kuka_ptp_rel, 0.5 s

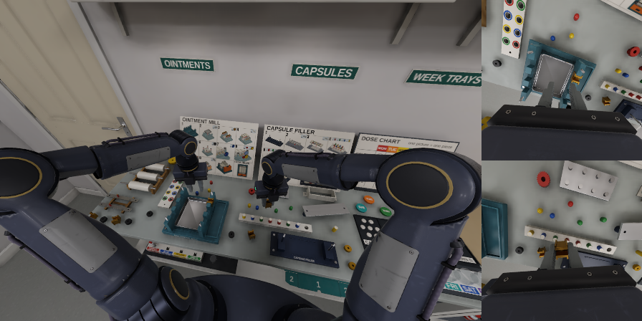R joints -25 36 6 100 -25 57 28, 426 -25 129, 1 0 -100, 33 -95 1, 23. L joints 47 22 58 107 -41 71 42, 412 262 173, 0 0 -100, 26 -97 0, 30. Torso joints 587. Base. Camera 54 17 705, 71 13 -69, 18 -98 0

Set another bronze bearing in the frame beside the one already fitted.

R: PTP_REL {A1 -0.25, A2 0.17, A3 0.51, A4 0.02, A5 0.05, A6 -0.04, A7 -0.55}
R: GRIP(0.5)
